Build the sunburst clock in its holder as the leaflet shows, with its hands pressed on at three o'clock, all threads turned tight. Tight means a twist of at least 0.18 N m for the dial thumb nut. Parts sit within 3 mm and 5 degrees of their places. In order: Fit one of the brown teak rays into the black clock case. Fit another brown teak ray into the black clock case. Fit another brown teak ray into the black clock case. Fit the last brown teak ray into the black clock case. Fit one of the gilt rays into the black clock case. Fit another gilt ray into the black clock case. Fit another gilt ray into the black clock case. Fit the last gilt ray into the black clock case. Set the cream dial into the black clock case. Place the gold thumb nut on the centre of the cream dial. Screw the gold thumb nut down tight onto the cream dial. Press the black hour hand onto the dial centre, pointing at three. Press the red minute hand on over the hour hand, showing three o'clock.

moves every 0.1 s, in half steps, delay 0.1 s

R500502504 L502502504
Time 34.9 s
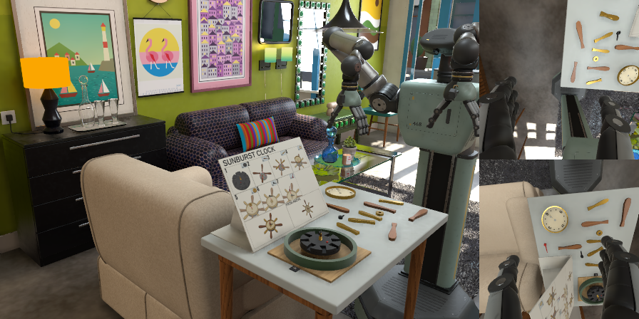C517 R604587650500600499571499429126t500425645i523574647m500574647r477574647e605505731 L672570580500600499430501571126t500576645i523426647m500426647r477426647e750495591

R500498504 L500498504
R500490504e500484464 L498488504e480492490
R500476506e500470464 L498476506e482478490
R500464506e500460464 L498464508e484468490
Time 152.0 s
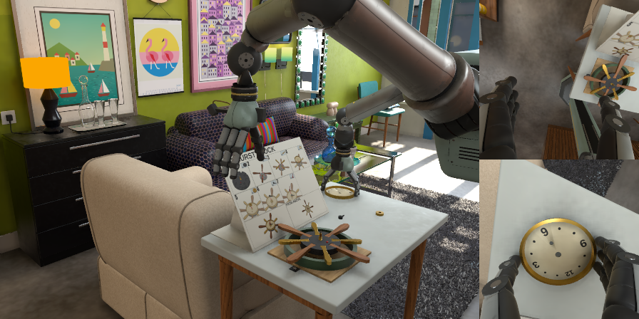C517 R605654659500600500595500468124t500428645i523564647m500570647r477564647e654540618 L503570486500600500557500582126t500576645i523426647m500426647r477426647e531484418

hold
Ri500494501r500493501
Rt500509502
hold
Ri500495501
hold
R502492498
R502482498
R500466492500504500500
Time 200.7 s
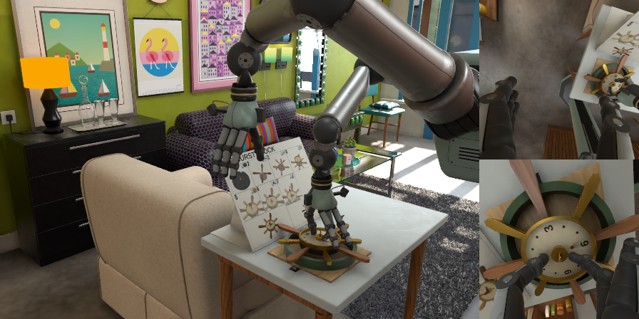C517 R559641535502600498558497419031t500474645i523599632m500523646r477598633e601524577 L502570486500600500557500582126t500576645i523426647m500426647r477426647e531485418

R502498500498384500500i500503497r500502498e494496488
R502500500500386500500i500504496e496506494
R504500502500388500500i500503498r500502498e496508494
R502498500500386500500i500502498r500502498e498508498
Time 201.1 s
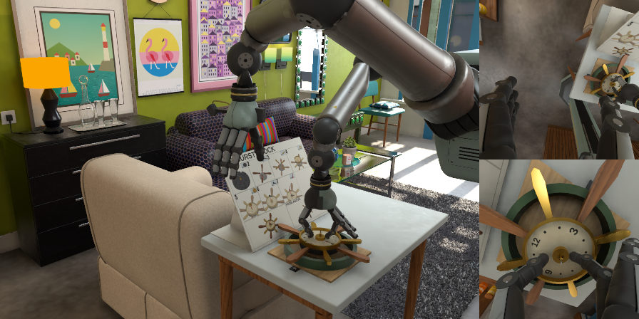C517 R559641535503600499598497481032t500474645i523599633m500524646r477600631e599521574 L502570486500600500557500582126t500576645i523426647m500426647r477426647e531485418

R502498498500384500500i500504496e498506498
R504498500500384500500i500502498e500506502
R504498500498382500500i500502498e500500500
R504500500498386500500e498494494
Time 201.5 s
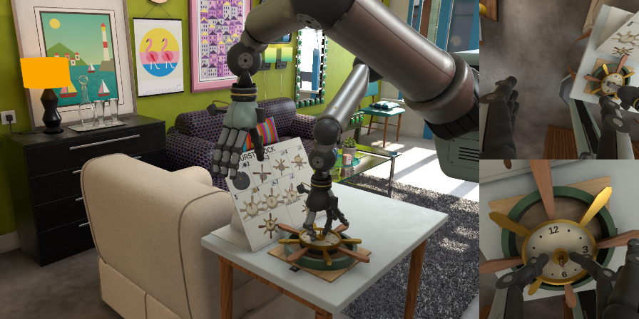C517 R559641535502600502571497570032t500474645i523602630m500524646r477599633e599522574 L502570486500600500557500582126t500576645i523426647m500426647r477426647e531485418

R502498500500386500500r500503498e498496496
R502498500500386500500
R502500500498384500500r500504496e496480486
R502498500498394500500
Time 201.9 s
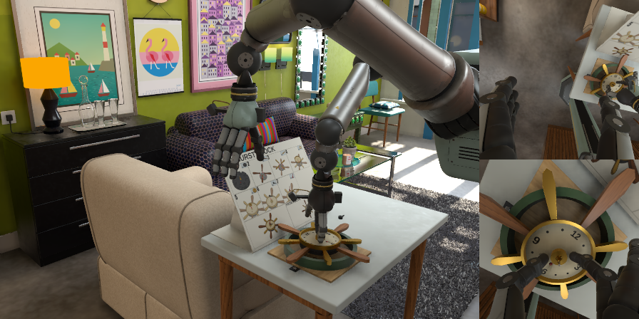C517 R559641535500600503493497600032t500474645i523602629m500524646r477600632e599520573 L502570486500600500557500582126t500576645i523426647m500426647r477426647e531484418

R504498502500436500500
R504498502500476502500
hold
hold
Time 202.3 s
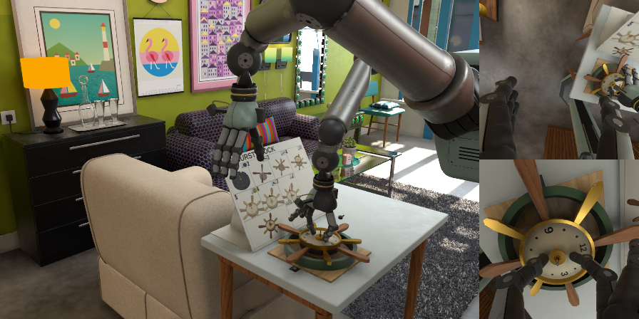C517 R559642535498600503444497583032t500474645i523602629m500524646r477602629e598516571 L502570486500600500557500582126t500576645i523426647m500426647r477426647e531485418

R502498500500508500500t500502500m500499500e502514510
R502498498500516500500t500505500m500496500e504526518
R502498498500522500500
R502500500500528500500t500505500m500496500
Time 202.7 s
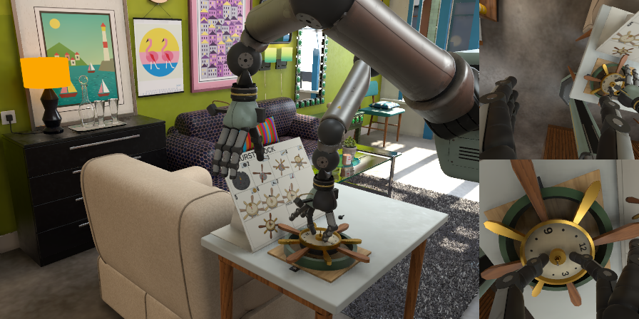C517 R559641535498600502448497585032t500475645i523602629m500524646r477602629e599519573 L502570486500600500557500582126t500576645i523426647m500426647r477426647e531484418

R502498502500542500500t500501500m500499500
R504498502500562500500t500503499i500498502m500496499r500498502
R504498500500584500500t500506498i500495504m500491497r500495504
R502500500502602500500t500508497i500494505m500489496r500494505
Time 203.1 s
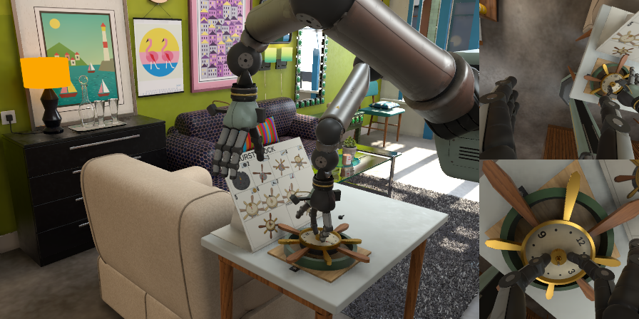C517 R559641535500600503479497598024t500478645i523602629m500520646r477602629e600522575 L502570486500600500557500582126t500576645i523426647m500426647r477426647e531485418

R502500500502610500500i500494505m500491497r500494505
R502500500500610500500t500505499i500494505m500495499r500494505
R502500498500610500500i500493505r500493505e506532510
R504500496500612500500t500502500i500493505r500493505
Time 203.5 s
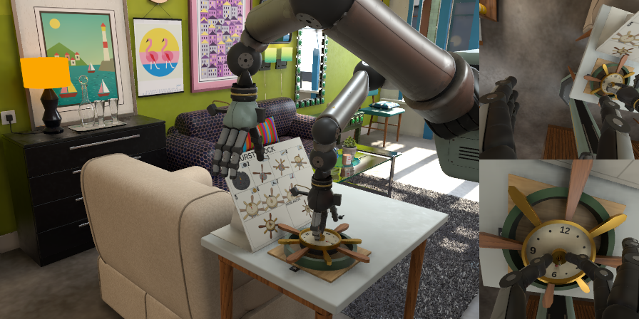C517 R559641535502600502556497583017t500482643i523596635m500517645r477596635e601530579 L502570486500600500557500582126t500576645i523426647m500426647r477426647e531485418

R504502496500612500500m500495499
R504502494500612500500t500502500i500497502m500494499r500496502
R502502494500612500500r500498501
R502502494500612502500e508528508
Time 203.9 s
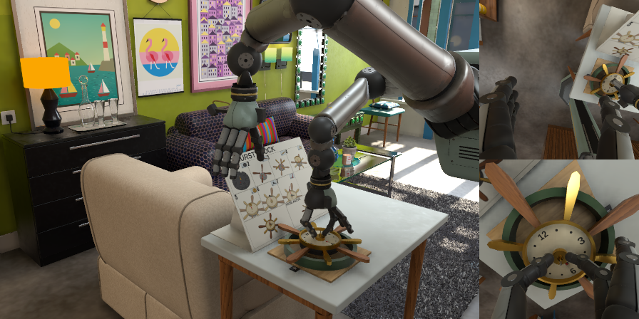C517 R559641536503600501597497525017t500483644i523589639m500517645r477590639e603537581 L503570486500600500557500582126t500576645i523426647m500426647r477426647e531484418

R500504494500610502500e504514504
R500504494500610502500t500502499m500493498e502500504
R500504496500612502500t500503499i500498501m500492498r500499501
R500504498500608500500m500494499r500498501e506512506
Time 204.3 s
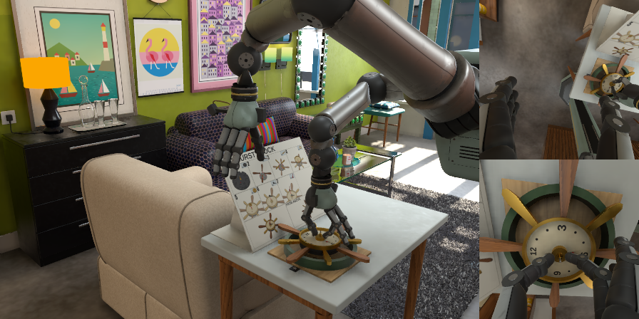C517 R559641535503600498582497443015t500484644i523589640m500517645r477588640e605540583 L503570486500600500557500582126t500576645i523426647m500426647r477426647e531485418

R500504500500612500500i500496502m500493499r500495503e504510504
R500502500500612502500t500502500i500495502m500495499r500495503e504504506
R500502500500610502500t500501500i500496502m500497499e504510504
R500504500500610500500t500500501i500501500m500499500r500501500e500502500
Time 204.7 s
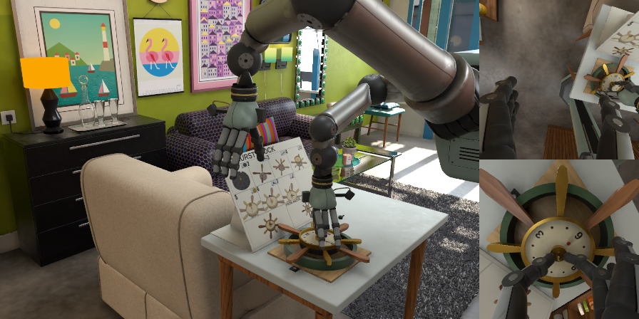C517 R559641535500600497503497400012t500484643i523585642m500514645r477585642e606542585 L503571486500600500557500582126t500576645i523426647m500426647r477426647e531485418

R500504500500610500500t500499500i500505498m500501500r500504497e500506498
R500504498500610500500t500498501i500507496m500502501r500507496e500504498
R502504498500612500500i500507495m500501501r500508495e498504496
R504504496500612500500t500496502i500515489m500503502r500513491e496496496
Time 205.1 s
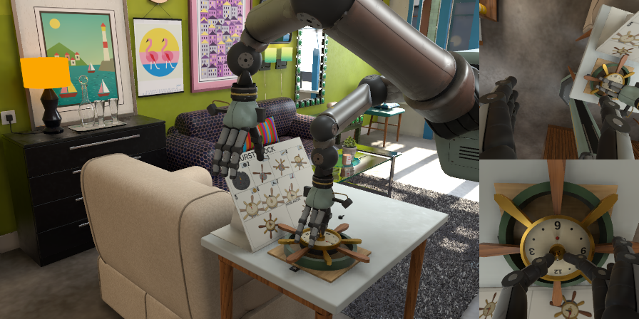C517 R558641535498600498428497431013t500484644i523587641m500514645r477587641e607542585 L502570486500600500557500582126t500576645i523426647m500426647r477426647e531484418

R504504494500612502500m500503501r500512491
R504504494500604502500t500496502r500510492e502518498
R504504496500564502500
R502504496500522500500
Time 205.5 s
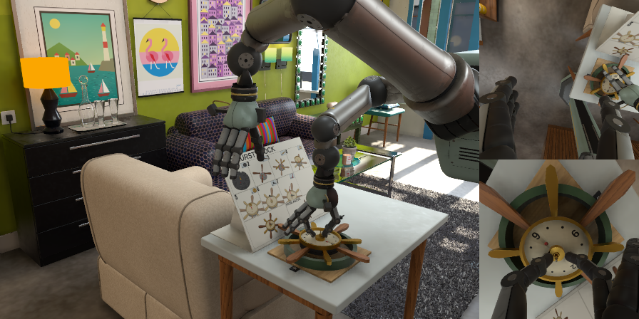C517 R559641535497600500400497505018t500482644i523601630m500517646r477600632e607543585 L503570486500600500557500582126t500576645i523426647m500426647r477426647e531485418

R502504496498504500500t500496501
hold
Rt500494501m500502500
R504502496500498502500t500490501m500505500
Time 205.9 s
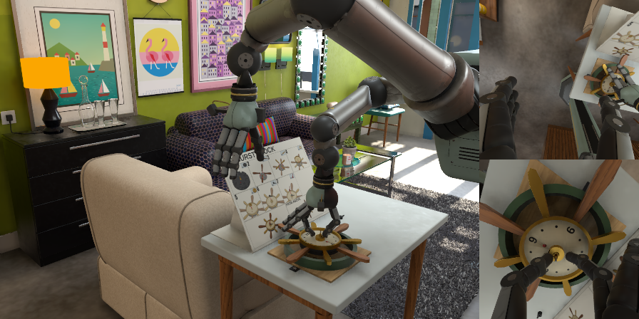C517 R559641536498600500401498516020t500481644i523602630m500518646r477602630e607543585 L502570486500600500557500582126t500576645i523426647m500426647r477426647e531485418

R504498496t500488502m500506500e496492496
Rt500489501m500505500e496486498
Rt500496500
Rt500501499
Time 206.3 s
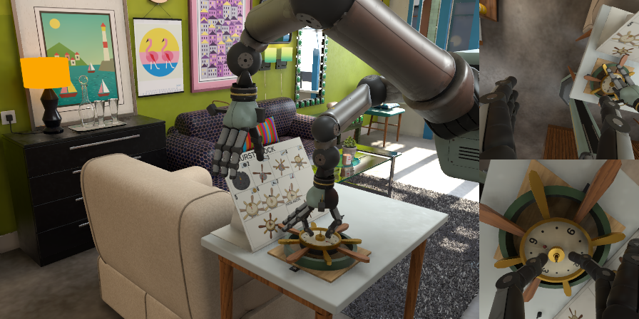C517 R559641535497600501401497516034t500471646i523602630m500523646r477602630e606542585 L502571486500600500557500582126t500576645i523426647m500426647r477426647e531485418

Rt500504499
hold
hold
hold
R502498500500492500500
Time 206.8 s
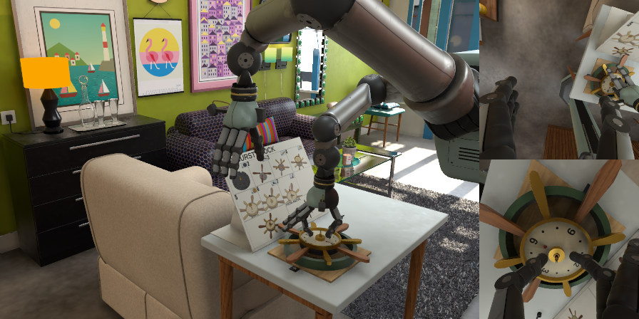C517 R559641535497600500401497516034t500473645i523602630m500524647r477602630e606542585 L502570486500600500557500582126t500576645i523426647m500426647r477426647e531485418

R502498500500482500500
R502498500500470500500
R504498500500456500500
R504500500500436500500
